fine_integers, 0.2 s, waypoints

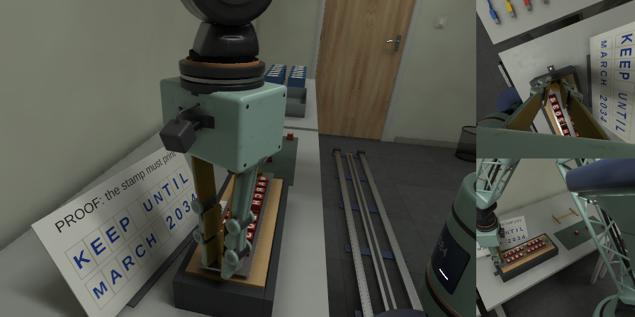R 596 312 107, 0 0 -100, 89 -46 0, 25. Base. Camera 512 624 413, 18 -88 -43, -98 -21 3
59639,31198,10711,-26826,-16323,-23,2462,0,0,0

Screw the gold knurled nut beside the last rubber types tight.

59641,31194,10711,-26823,-16343,-81,1475,3,-2,0
